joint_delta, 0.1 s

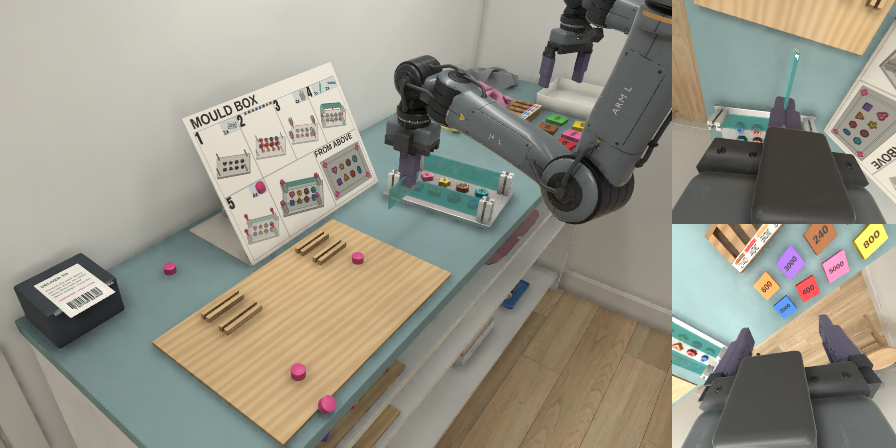R joints 36 -4 -7 66 3 -103 5, 619 -169 198, 0 0 -100, 0 -100 0, 94. L joints 3 4 10 99 13 -103 100, 436 353 117, 0 1 -100, 84 54 0, 3. Torso joints 651. Base. Camera -388 844 655, 76 -31 -57, -37 -93 1

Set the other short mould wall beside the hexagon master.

L486500402520528496582497 B500500500
